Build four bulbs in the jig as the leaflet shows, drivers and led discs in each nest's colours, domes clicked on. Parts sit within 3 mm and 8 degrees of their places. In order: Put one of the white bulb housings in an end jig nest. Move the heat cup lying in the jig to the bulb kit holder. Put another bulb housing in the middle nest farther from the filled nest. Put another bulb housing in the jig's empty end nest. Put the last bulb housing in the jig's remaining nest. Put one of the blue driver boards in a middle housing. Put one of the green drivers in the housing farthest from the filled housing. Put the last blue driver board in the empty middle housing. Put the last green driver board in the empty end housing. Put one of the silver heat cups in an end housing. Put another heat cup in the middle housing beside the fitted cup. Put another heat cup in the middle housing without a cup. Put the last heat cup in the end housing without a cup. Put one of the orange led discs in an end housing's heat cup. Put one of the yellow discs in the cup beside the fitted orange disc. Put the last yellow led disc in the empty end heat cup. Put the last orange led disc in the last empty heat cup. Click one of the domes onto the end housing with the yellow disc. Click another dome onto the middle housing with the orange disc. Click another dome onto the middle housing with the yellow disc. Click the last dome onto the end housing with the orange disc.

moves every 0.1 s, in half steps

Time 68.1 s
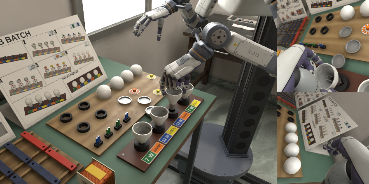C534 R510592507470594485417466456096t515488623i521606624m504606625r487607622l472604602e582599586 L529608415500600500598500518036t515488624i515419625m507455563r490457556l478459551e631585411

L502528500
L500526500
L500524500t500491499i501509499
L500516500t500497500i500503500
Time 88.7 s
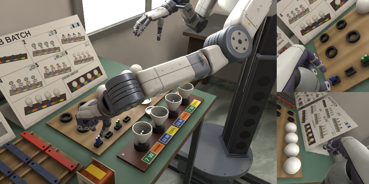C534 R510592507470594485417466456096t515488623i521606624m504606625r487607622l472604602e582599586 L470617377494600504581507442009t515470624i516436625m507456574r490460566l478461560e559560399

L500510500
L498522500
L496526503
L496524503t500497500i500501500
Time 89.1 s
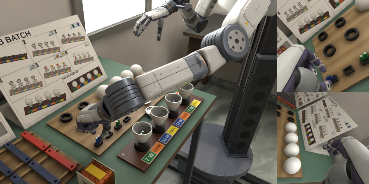C534 R510592507470594485417466456096t515488623i521606624m504606625r487607622l472604602e582599586 L470621377494600504581507442009t515470624i516436625m507456574r490460566l478461560e557560401

L498518502t500495500i500503500
L498512500
L500508500t500496500i500503500
L500504500t500496500i500503500
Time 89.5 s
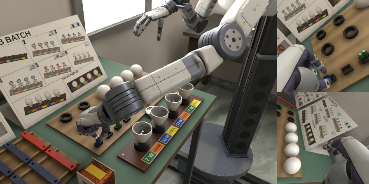C534 R510592507470594485417466456096t515488623i521606624m504606625r487607622l472604602e582599586 L469624377494600504581507442002t516465624i516439625m507456574r490460566l478461560e555560402

Lt500496500i500503500
Lt499496500i500503500
Lt499496500i500503500
L500494500t499500500i500501500
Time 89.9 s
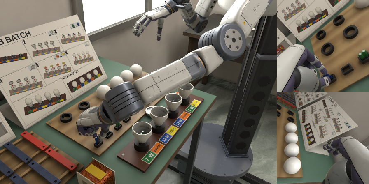C534 R510592507470594485417466456096t515488623i521606624m504606625r487607622l472604602e582599586 L469624377494600504581507442000t515462625i516442625m507456574r490460566l478461560e555560402

L500480500t501496499i501503499m500500499r500500499l500500499
L506464501t501492497i501508497m500500497r500500497l501500497
L524450508t502489496i502510497
L548444518i501509497m500500497r500500497
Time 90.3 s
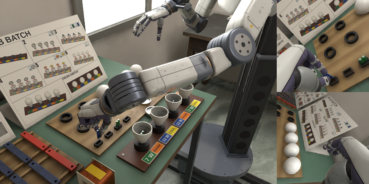C534 R510592507470594485417466456096t515488623i521606624m504606625r487607622l472604602e582599586 L471617378494600504581507442000t515461624i516443625m507456572r490460564l479461557e561562399

L574442527t501489496i501510497m500500497r500500497l501500498
L591444534m500500497l500500498
L598448539m500500497r500500497l500500498e628500453
L599454541m500500497r500500497l500500498
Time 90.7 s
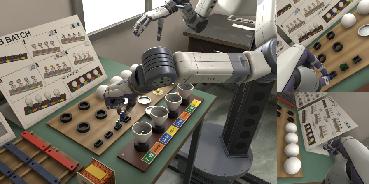C534 R510592507470594484417466456096t515488623i521606624m504606625r487607622l472604602e582599586 L488606384494600503581507442000t515461624i516443625m507456569r490460561l479461555e586566390

L599458541
L600464539i502510496m500500497r500499497l500499498
L600478539
L587498533m500500497l500499498
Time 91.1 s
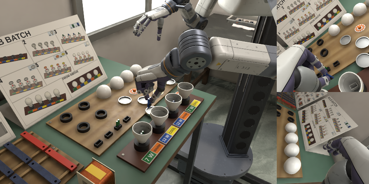C534 R510592507470594484417466456096t515488623i521606624m504606625r487607622l472604602e582599586 L510599394494600504581507442000t515461624i516443625m507456565r491459558l479460552e608564386

L559522522m500499498r499499498
L528532509
L509524503
Li501509497m500500499r500498499l500499499
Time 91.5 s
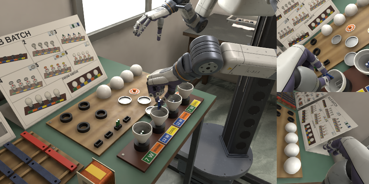C534 R510592507470594485417466456096t515488623i521606624m504606625r487607622l472604602e582599586 L516603396494600504581507442000t515461624i516443625m507455563r490458556l478459551e617567389

hold
hold
L502518498502496502500
L504538497505490505500
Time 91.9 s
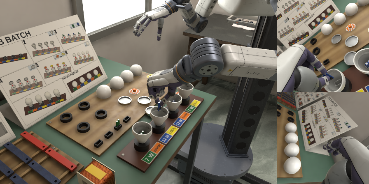C534 R510592507470594485417466456096t515488623i521606624m504606625r487607622l472604602e582599586 L516606396493600505582508444000t515461624i516443625m507455563r490457555l478458551e617567389

L504544497505490505500
L504534497503492506500
L502526500
L500520500
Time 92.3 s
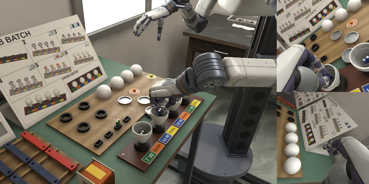C534 R510592507470594485417466456096t515488623i521606624m504606625r487607622l472604602e582599586 L517612396490599507585512448000t515461624i516443625m507455563r490457555l478458550e620572393

L500516500
L500516500
Lt502490497
hold
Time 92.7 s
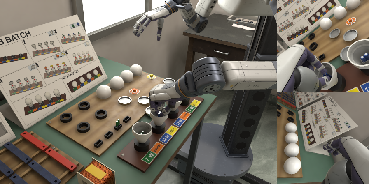C534 R510592507470594485417466456096t515488623i521606624m504606625r487607622l472604602e582599586 L517615396490599507585512448000t515461624i516443625m507455563r490457555l478458550e620573394

hold
L500500500t501492498i501507498
L500502500t500497499i500502499
Lt500501500i500499500
Lt500503500i500497500
